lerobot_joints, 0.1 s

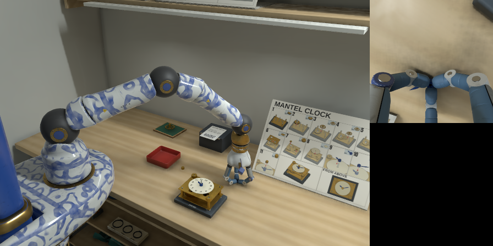R joints 42 64 0 66 -1 50 -132, 500 -394 2, 0 0 -100, -1 100 0, 7, tips 0 -12 131, 9 5 132, -10 6 131. Torso joints 558. Base. Camera -446 -791 766, 74 50 -45, 56 -83 0
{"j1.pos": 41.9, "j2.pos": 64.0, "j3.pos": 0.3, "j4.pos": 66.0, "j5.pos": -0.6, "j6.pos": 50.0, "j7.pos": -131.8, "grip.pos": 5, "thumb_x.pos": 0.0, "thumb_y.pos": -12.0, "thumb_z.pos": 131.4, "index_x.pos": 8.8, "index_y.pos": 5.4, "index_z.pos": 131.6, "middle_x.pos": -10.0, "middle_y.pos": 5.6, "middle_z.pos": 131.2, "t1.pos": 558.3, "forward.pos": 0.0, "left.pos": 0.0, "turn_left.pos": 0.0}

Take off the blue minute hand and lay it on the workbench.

{"j1.pos": 41.8, "j2.pos": 64.1, "j3.pos": 0.3, "j4.pos": 66.3, "j5.pos": -0.6, "j6.pos": 49.3, "j7.pos": -131.7, "grip.pos": 0, "thumb_x.pos": 0.0, "thumb_y.pos": -6.3, "thumb_z.pos": 127.8, "index_x.pos": 0.1, "index_y.pos": -0.6, "index_z.pos": 124.8, "middle_x.pos": -1.9, "middle_y.pos": 0.8, "middle_z.pos": 125.3, "t1.pos": 558.4, "forward.pos": 0.0, "left.pos": 0.0, "turn_left.pos": 0.0}
